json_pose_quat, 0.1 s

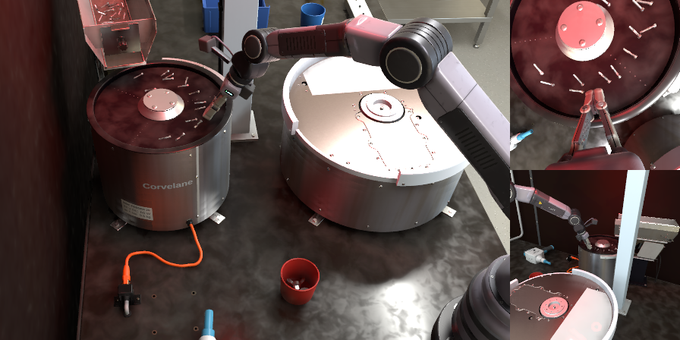R 649 42 257, 44 20 -88, 42 -91 0, 0. Camera 80 708 1017, 39 -57 -73, -79 -61 6
{"arm": {"position": [0.649, 0.042, 0.257], "rotation": [0.052, -0.946, -0.210, -0.243], "gripper": 0.000}}

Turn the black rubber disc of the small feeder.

{"arm": {"position": [0.643, 0.056, 0.255], "rotation": [0.053, -0.946, -0.210, -0.240]}}
